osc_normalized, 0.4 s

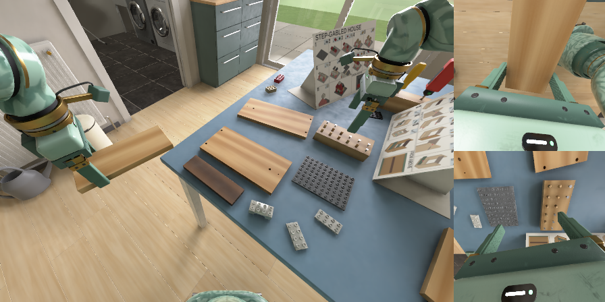R 577 -361 175, -2 0 -100, 89 -45 -1, 110. L 399 279 181, 1 0 -100, -79 -62 -1, 85. Base. Head 0 50. Camera 190 0 481, 64 0 -77, 0 -100 0

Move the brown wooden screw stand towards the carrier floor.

[0.248, -0.354, -0.337, -0.013, 0.003, -0.269, -1.00, 0.000, 0.000, 0.000, 0.000, 0.000, 0.000, -0.36, 0.000, 0.000, 0.000, 0.000, 0.000]
